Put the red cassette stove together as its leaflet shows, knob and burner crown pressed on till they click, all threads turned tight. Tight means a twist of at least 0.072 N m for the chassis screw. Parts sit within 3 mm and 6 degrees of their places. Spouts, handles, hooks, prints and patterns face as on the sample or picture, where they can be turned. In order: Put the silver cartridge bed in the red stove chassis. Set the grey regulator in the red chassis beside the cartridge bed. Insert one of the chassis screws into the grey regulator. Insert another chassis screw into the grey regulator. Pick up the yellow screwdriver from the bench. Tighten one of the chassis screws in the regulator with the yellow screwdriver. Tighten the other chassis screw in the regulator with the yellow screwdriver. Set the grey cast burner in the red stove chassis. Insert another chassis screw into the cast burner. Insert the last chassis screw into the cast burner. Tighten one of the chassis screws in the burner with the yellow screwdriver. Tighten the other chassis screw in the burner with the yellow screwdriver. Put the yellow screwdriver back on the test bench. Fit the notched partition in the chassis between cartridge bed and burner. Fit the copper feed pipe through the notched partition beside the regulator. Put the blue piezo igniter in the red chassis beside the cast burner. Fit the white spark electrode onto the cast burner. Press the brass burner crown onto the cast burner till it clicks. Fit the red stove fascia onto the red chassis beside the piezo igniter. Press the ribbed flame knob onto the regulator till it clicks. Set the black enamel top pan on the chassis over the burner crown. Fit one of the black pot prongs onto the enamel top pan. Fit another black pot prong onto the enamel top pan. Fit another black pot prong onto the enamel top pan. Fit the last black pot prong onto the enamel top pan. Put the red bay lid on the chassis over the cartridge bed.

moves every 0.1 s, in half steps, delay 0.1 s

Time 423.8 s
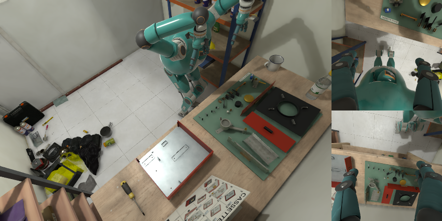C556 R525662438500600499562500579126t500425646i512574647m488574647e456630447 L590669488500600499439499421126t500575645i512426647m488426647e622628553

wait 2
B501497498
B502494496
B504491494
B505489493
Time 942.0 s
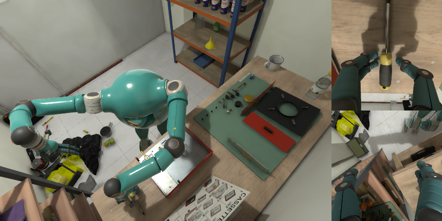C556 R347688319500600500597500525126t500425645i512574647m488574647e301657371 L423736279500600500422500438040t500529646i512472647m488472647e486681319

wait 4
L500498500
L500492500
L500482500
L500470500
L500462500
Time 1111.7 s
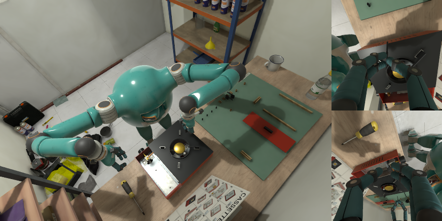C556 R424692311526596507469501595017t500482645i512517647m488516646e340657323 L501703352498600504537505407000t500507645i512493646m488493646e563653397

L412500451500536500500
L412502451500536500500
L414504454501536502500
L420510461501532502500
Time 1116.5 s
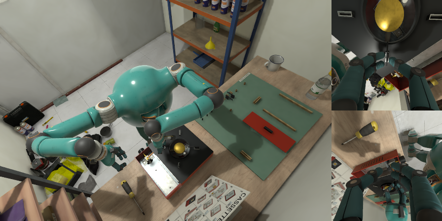C556 R424692311527596507469501595017t500482645i512517647m488516646e340657323 L468712334502600506492507401009t500514645i512487647m488487646e533658365

L500496500i500499500
L500490500e499488504
L500482500
L500476500
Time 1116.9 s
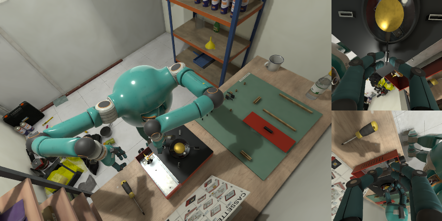C556 R424692311527596507469502595017t500482645i512517647m488516646e340656323 L468710334502600506492506401011t500514645i512486647m488487646e533656366

L500480500
hold
hold
L500500500
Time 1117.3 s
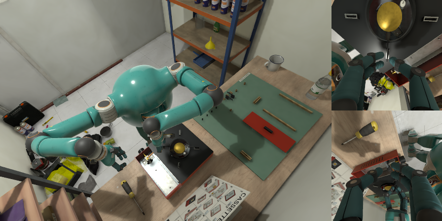C556 R424692311526596507469501595017t500482645i512517647m488516646e340657323 L468707334502600506492506401011t500514645i512486647m488487646e532654366

hold
hold
hold
hold
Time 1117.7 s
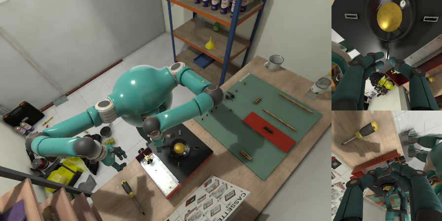C556 R424692311527596507469501595017t500482645i512517647m488516646e340657323 L468707334502600506492506401011t500514645i512486647m488487646e532654366

hold
hold
L507496502500502500500t500501500m500499500
L518490505
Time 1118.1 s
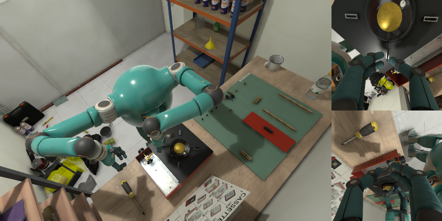C556 R424692311527596507469502595017t500482645i512517647m488516646e340657323 L468707334502600506492507401011t500514645i512486647m488487646e533654366

L542488514498506501500
L564488521498508501500
L585490529500510500500
L598492535500514500500
